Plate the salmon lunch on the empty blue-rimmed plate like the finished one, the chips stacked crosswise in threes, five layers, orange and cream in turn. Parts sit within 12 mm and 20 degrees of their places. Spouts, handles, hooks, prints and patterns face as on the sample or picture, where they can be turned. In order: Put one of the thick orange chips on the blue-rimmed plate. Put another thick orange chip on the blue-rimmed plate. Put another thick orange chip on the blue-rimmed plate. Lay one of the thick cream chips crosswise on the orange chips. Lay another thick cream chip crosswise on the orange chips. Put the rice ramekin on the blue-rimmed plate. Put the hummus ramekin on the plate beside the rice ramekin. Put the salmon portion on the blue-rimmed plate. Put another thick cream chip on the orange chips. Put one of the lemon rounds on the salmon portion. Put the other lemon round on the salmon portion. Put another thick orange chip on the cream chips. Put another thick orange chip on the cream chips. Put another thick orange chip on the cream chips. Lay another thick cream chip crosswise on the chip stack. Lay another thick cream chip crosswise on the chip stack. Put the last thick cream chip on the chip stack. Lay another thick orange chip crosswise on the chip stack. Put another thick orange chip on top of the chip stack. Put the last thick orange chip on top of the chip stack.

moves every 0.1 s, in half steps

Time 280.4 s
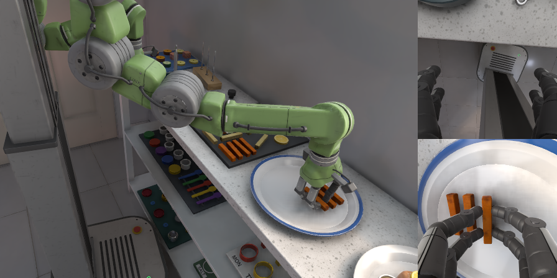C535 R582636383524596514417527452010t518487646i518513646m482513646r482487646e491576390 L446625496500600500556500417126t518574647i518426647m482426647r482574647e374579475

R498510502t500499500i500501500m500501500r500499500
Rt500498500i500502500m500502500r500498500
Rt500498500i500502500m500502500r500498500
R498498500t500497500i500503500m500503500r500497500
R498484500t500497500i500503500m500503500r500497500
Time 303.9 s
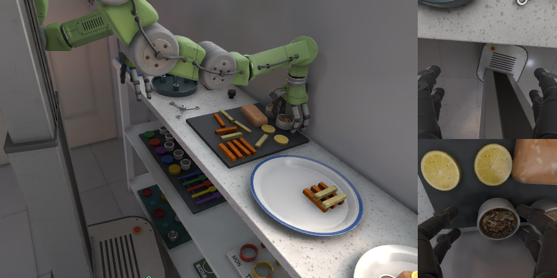C535 R582632469511599507456499590080t518453647i518548646m482549647r482450647e508571426 L446625496500600500556500417126t518574647i518426647m482426647r482574647e374580475

R498500500t500503500i500488500m500488500r500512500
Rt500504500i500488500m500488500r500512500
Rt500506500i500488500m500488500r500512500
R498498498t500508500i500488500m500488500r500512500
Rt500512500i500489500m500488500r500512500
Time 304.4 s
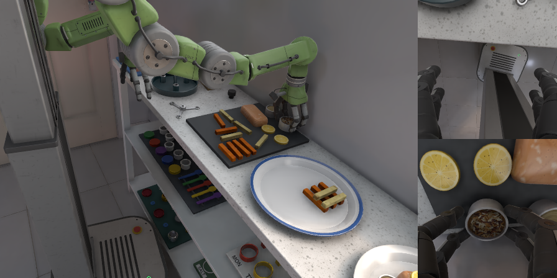C535 R582632469511599507456499590053t518461647i518530647m482531647r482467647e508571426 L446625496500600500556500417126t518574647i518426647m482426647r482574647e374580475

Rt500512500i500501500m500500499r500500499
Rt500513499m500502499r500500499
Rt500502499i500491498m500491498r500509498
Rt500504498i500482496m500482496r500514497
Rt500507497i500476494m500475494r500518496
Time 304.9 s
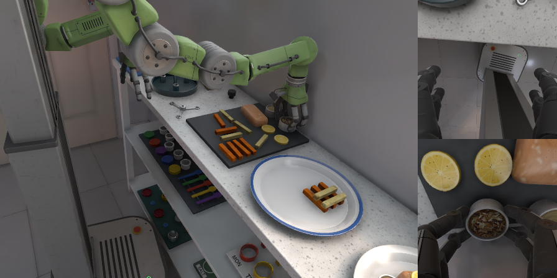C535 R582632469511599507456499590045t519468647i518529647m482530647r482468647e508571426 L446625496500600500556500417126t518574647i518426647m482426647r482574647e374580475

Ri500480495m500479495
R498496498t500510498i500482495m500482495
R499486496i500483495
R497472490
R494466467500502500500
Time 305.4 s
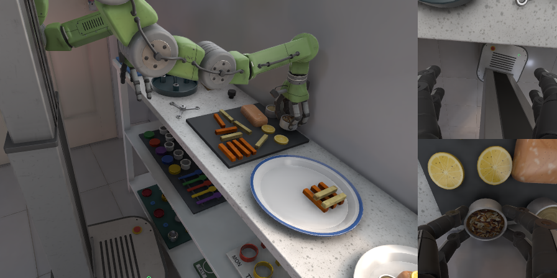C535 R582629467511599507457499590044t519467647i518527647m482528647r482467647e508571426 L446625496500600500556500417126t518574647i518426647m482426647r482574647e374580475

R490468440500504500500
R487472412500506500500
R486476393500508500500
R485482385500508502500
R485486383500508502500
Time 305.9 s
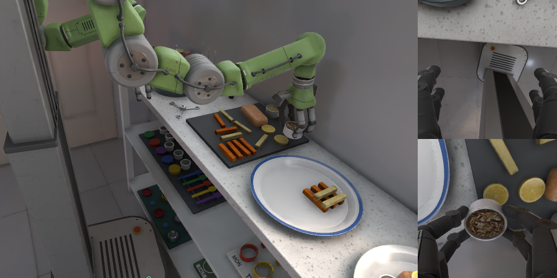C535 R579623444511599507462498592044t519467647i518527647m482528647r482467647e502575414 L446625496500600500556500417126t518574647i518426647m482426647r482574647e374580475

R485490383498510502500
R483492383498510500500
R483494383498508500500
R483496383498508502500
R483500381498508502500
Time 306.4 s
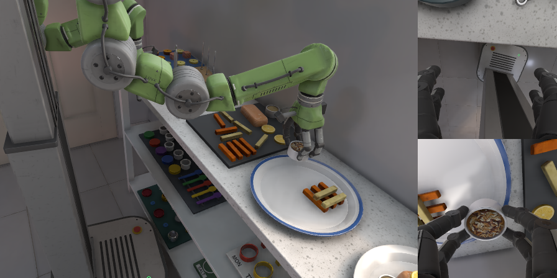C535 R575622414512599505469499595044t519467647i518527647m482528647r482467647e495579402 L446625496500600500556500417126t518574647i518426647m482426647r482574647e374580475

R485502383500510500500
R483506383500510500500
R485508385498508500500
R484516391498508502500
R485522399498508500500
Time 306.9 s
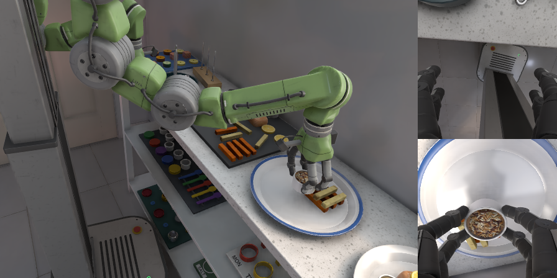C535 R572625385512599505477498597044t519467647i518527647m482528647r482467647e491580393 L446625496500600500556500417126t518574647i518426647m482426647r482574647e374580475

R487528418498508500500
R490534438498506500500
R495532465
R498528488
R498514500
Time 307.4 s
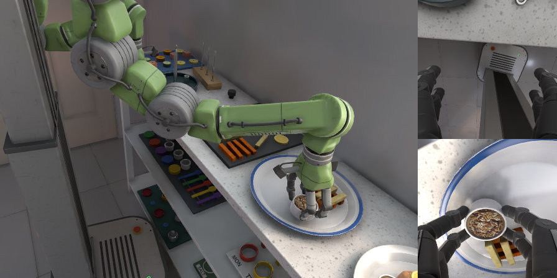C535 R570633373512599504480499598044t519467647i518527647m482528647r482467647e489583389 L446625496500600500556500417126t518574647i518426647m482426647r482574647e374580475

R498504502
hold
hold
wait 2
R499498504
hold
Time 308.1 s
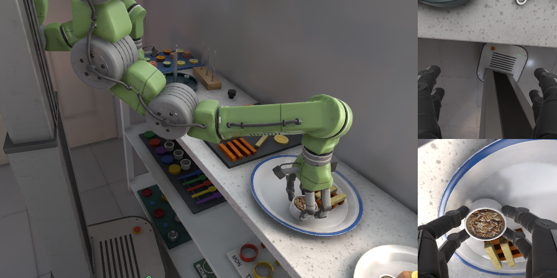C535 R570633374512599503480499598044t519467647i518527647m482528647r482467647e489583389 L446625496500600500556500417126t518574647i518426647m482426647r482574647e374580475

hold
hold
R496504499t500505499i500491498m500492498r500510498
R496510499502502500500t499500500i500499500m500499500r500501500
R496510499t500499500i500501500m500501500r500499500
Rt500499500i500501500m500501500r500499500
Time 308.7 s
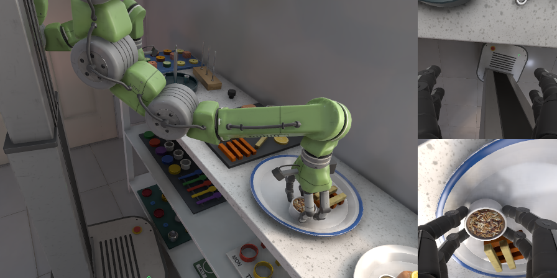C535 R570634374512599504481498598047t519466647i518529647m482530647r482466647e489584389 L446625496500600500556500417126t518574647i518426647m482426647r482574647e374580475

Rt500498500i500502500m500502500r500498500
Rt500497500i500502500m500502500r500497500
Rt500495500i500509500m500508500r500495500
R500496500t500497500i500507500m500507500r500497500
R500486500t499500500m500505500r500499500
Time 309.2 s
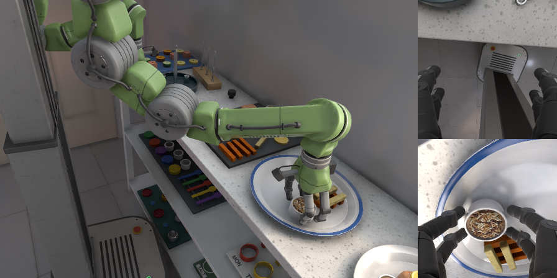C535 R570634374512599504481498598059t519461647i518536647m482537647r482462647e489584389 L446625496500600500556500417126t518574647i518426647m482426647r482574647e374580475

R500472500t500501500r500501500
R498462502
R498460502
R498472500
R498488500
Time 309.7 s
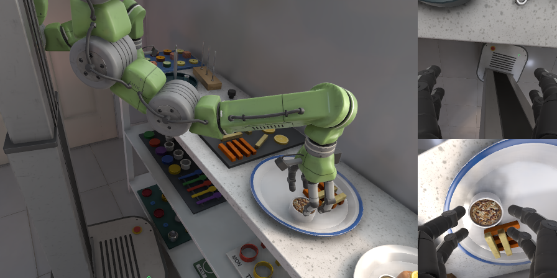C535 R570627374512599504481498598059t519462647i518537647m482538647r482462647e490581389 L446625496500600500556500417126t518574647i518426647m482426647r482574647e374580476

hold
hold
R500494516500498500500t500503500i500497500m500497500r500503500
R499490536498496500500i500496499m500496499r500504499
R500488564498492500500t500506499i500491498m500491498r500509498
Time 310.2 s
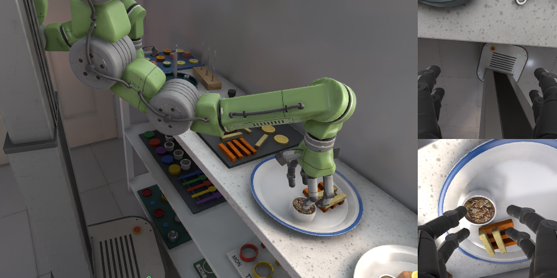C535 R570626378512599504479499598053t519465647i518534646m482535647r482465646e490581390 L446625496500600500556500417126t518574647i518426647m482426647r482574647e374580475

R498488589500488500500t500501500i500499500m500499500r500501500
R500490607500486500500t500505500i500494500m500494500r500506500
R501492617500484500500t500500501i500502501m500502501r500499501
R500496619500484500500m500501500
R501496617500484498500t500498500
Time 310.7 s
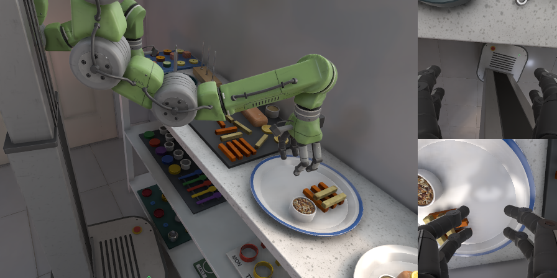C535 R571624406511599504466500594049t519467647i518532647m482532647r482468647e489581398 L446625496500600500556500417126t518574647i518426647m482426647r482574647e374580476

R501496617500484498500
R502496619500484498500r500499500
R500498619500484500500
R501498617500484500500
R501498617500484498500
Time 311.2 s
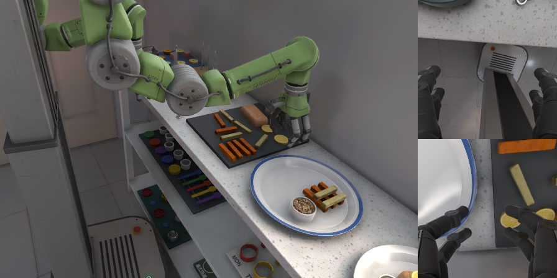C535 R572624437511599504453501589050t519467647i518533647m482533646r482467647e493580408 L446625496500600500556500417126t518574647i518426647m482426647r482574647e374580476

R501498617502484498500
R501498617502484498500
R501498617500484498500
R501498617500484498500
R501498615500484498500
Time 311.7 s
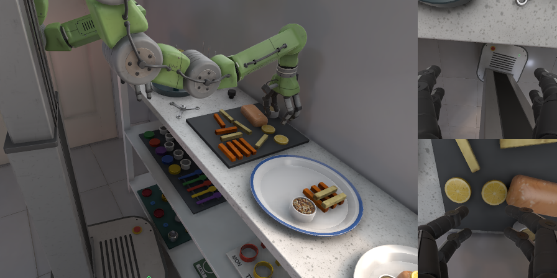C535 R572624467511599505442502581050t519467647i518533647m482533646r482467647e500576422 L446625496500600500556500417126t518574647i518426647m482426647r482574647e374580476

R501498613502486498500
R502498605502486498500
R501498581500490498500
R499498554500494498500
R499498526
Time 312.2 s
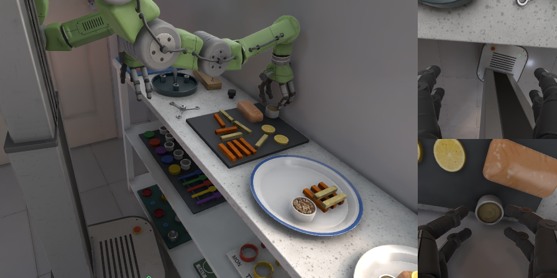C535 R572624489512599506435503576050t519467647i518533647m482533646r482467647e505568436 L446625496500600500556500417126t518574647i518426647m482426647r482574647e374580476

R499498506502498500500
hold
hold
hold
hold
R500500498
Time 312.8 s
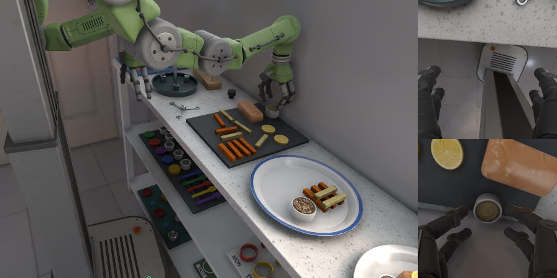C535 R573624489511599506434503575050t519467647i518533647m482533646r482467647e506567437 L446625496500600500556500417126t518574647i518426647m482426647r482574647e374580475

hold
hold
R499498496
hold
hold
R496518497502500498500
